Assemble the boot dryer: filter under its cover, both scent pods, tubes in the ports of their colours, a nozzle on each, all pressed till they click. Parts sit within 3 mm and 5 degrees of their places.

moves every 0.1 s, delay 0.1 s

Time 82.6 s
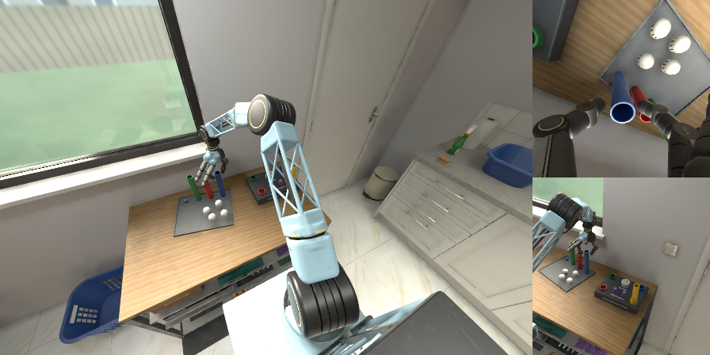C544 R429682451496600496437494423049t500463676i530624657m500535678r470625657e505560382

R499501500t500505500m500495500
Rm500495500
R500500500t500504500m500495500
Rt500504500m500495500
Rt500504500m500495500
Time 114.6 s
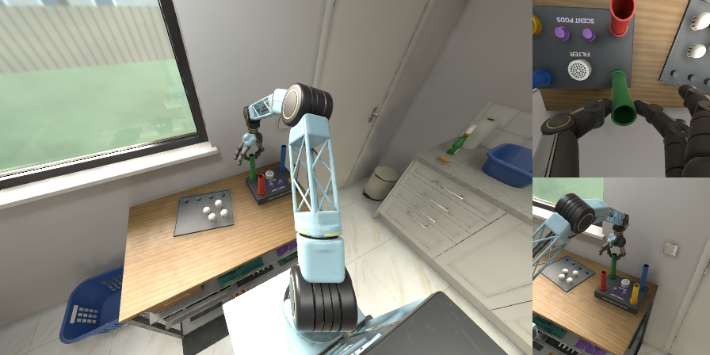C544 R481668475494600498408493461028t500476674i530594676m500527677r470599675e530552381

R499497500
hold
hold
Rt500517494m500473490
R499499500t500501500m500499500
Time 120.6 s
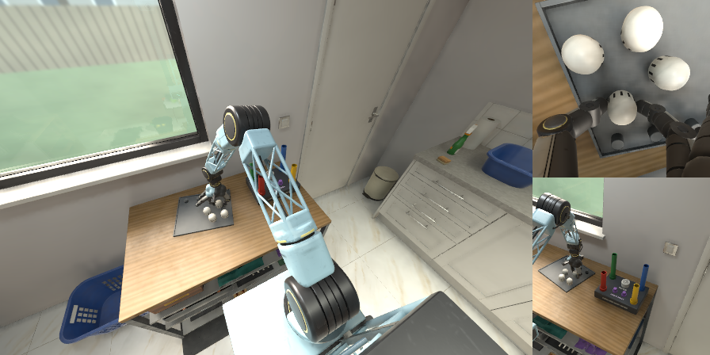C544 R428723427494600500400494503040t500468676i530624657m500531679r470624657e486564378

R500481500t500531487i500493506m500454477r500493506
R500469499t500534485i500492506m500450474r500492506
R500461499t500535485i500492506m500450474r500492506
R500453500t500534485i500492506r500492506
R501448501i500492505r500492505
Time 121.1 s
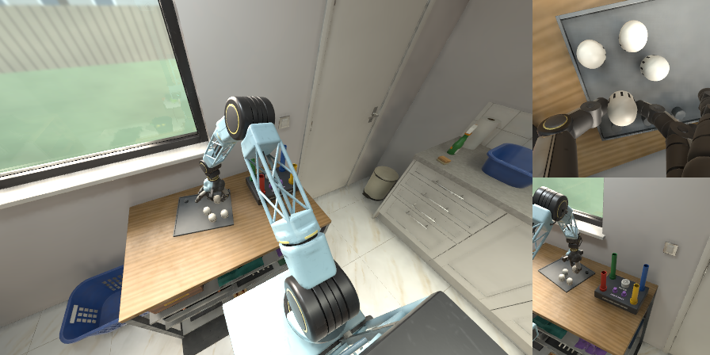C544 R428706427494600501400494503037t500470675i530613666m500530677r470613666e491553372

R502445501i500492505r500492505
R504445501i500492505r500492505
R511447504i500492505r500492505
R519451507500499500500i500492505r500492505
R529458510i500493504r500493503
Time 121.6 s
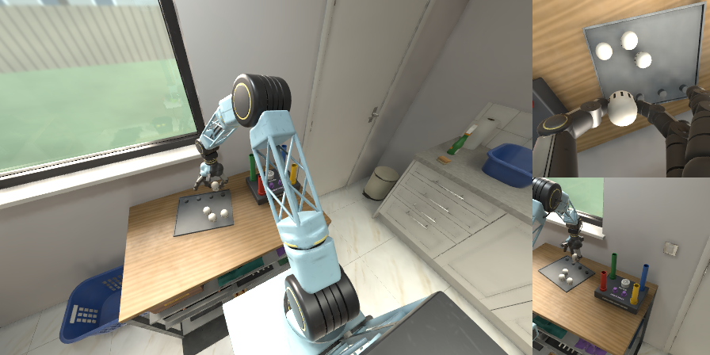C544 R432678428494600501400494502036t500470675i530601674m500530677r470601674e501538362

R538466513499498500500
R545476515
R549484517499498500500i500499500r500498501
R551490518500498500500
R552494518500498499500
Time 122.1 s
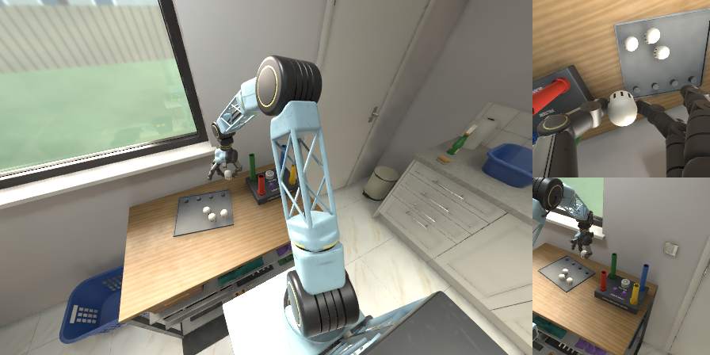C544 R456666436493600500400493499036t500470675i530596676m500530677r470596676e516531359

R552497518500498499500i500498501
R551497518500498500500
R552496518500498500500
R552495518500498499500
R551496518500498499500
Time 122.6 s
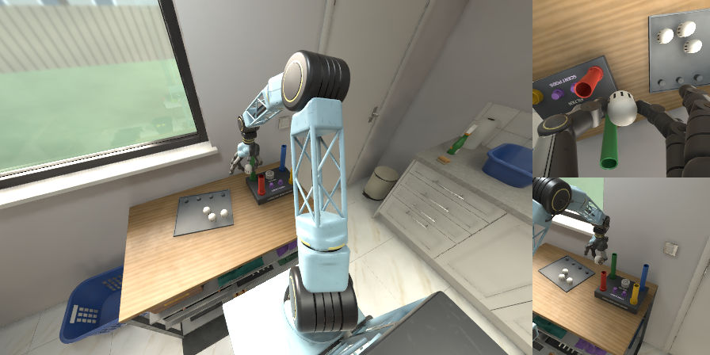C544 R483664445494600500400494495036t500470675i530595677m500530677r470595676e530530359

R551496518
R552496517500498500500
R552496517500498500500
R552497518500498499500
R551497518500498499500
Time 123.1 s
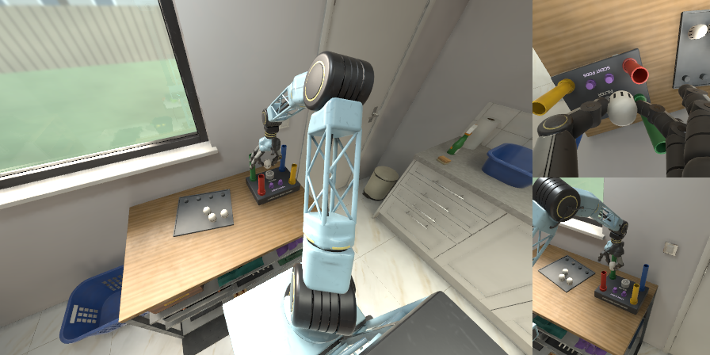C544 R510662454494600500401494491036t500470675i530595677m500530677r470595676e543532361

R551496518500498500500
R552496517500498500500
R552497517500498499500
R550499517500498499500
R543501515
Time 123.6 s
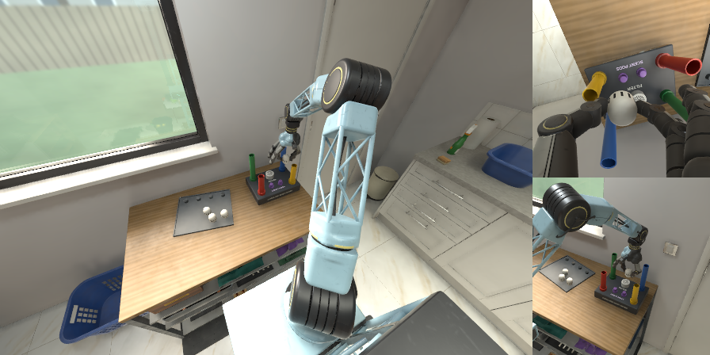C544 R537661463494600499401494487036t500470675i530595677m500530677r470595676e555536363

R535503512501499500500
R521508507
R509511503
R502508501
hold
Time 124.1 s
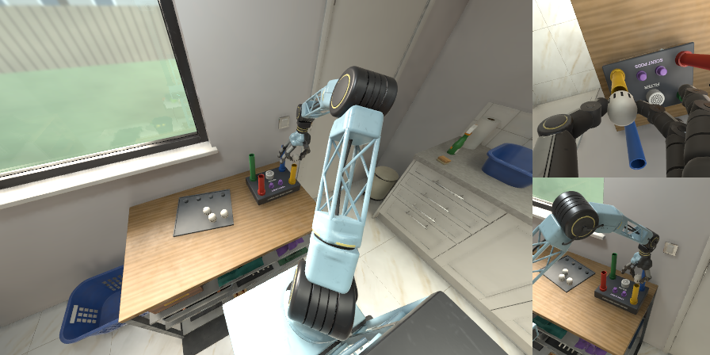C544 R547664467494600499401494486036t500470675i530595677m500530677r470595676e560540366

hold
R500500500
hold
hold
R500501499
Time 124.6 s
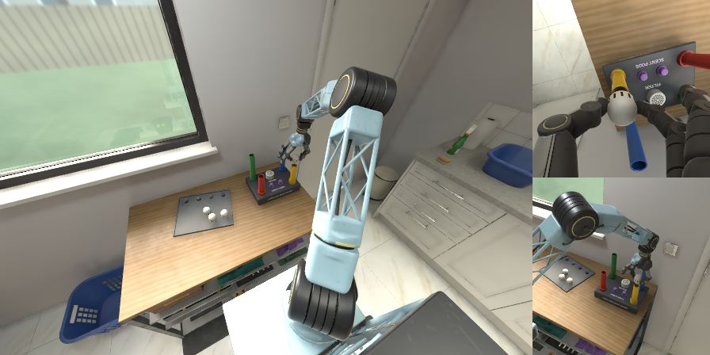C544 R548664467494600499401494486036t500470675i530595677m500530677r470595676e560540366

R500503500
R500505500
R500506500
R500505500
R500505500
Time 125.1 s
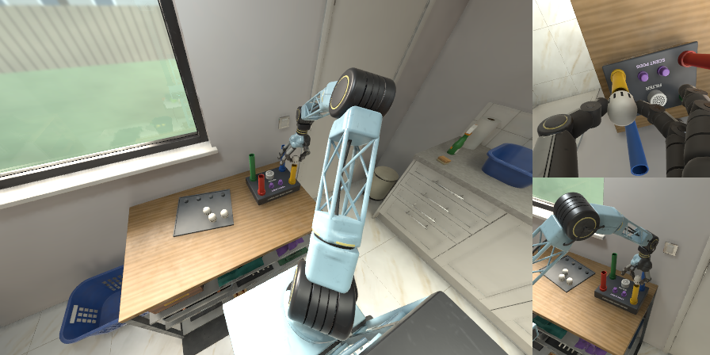C544 R548667467494600499401494486036t500470675i530595677m500530677r470595676e560540367

R500505500
R500506500
R499505500
R499505500
R500505500
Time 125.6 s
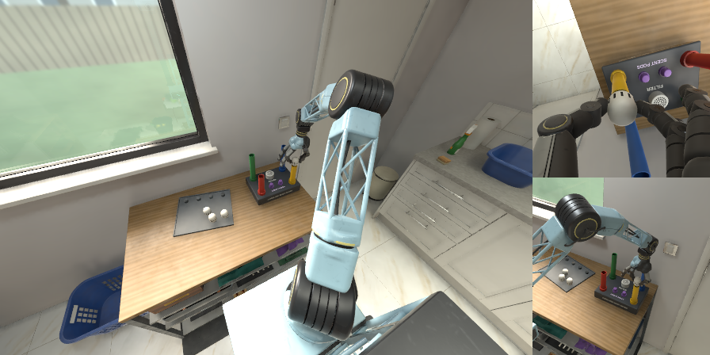C544 R547670467494600499401494486036t500470675i530595677m500530677r470595676e560542368

R500506500
R500506500
R500506500
R500505500
R500505500
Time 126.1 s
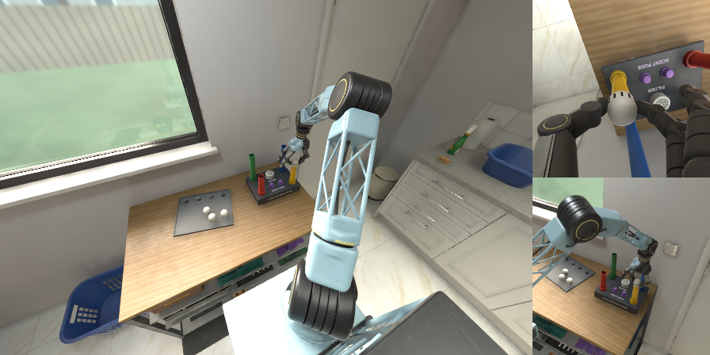C544 R548673467494600499401494486036t500470675i530595677m500530677r470595676e560543369

R500505500
R500506499
R500504500
hold
hold
